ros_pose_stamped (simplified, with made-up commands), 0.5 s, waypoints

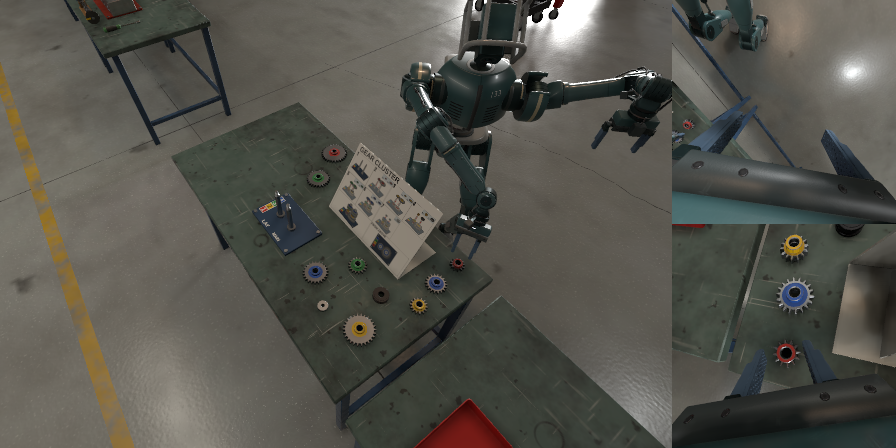R 616 -1 88, 46 -17 -87, -34 -94 0, 50. L 336 416 378, -1 -1 -100, 0 100 -1, 110. Base. Camera 1397 -315 1213, -59 -10 -80, -15 99 -1
right_pose: {position: {x: 0.6158, y: -0.0009, z: 0.0881}, orientation: {x: 0.952, y: -0.169, z: 0.251, w: 0.047}}
right_gripper: {position: 0.0505}
left_pose: {position: {x: 0.3364, y: 0.4164, z: 0.3784}, orientation: {x: 0.000, y: -1.000, z: 0.003, w: 0.004}}
left_gripper: {position: 0.1100}
base: {forward: 0.0000, left: 0.0000, turn_left: 0.000}

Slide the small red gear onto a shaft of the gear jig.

right_pose: {position: {x: 0.6220, y: -0.0033, z: 0.0815}, orientation: {x: 0.948, y: -0.182, z: 0.257, w: 0.053}}
left_pose: {position: {x: 0.3358, y: 0.4163, z: 0.3788}, orientation: {x: 0.000, y: -1.000, z: 0.003, w: 0.004}}
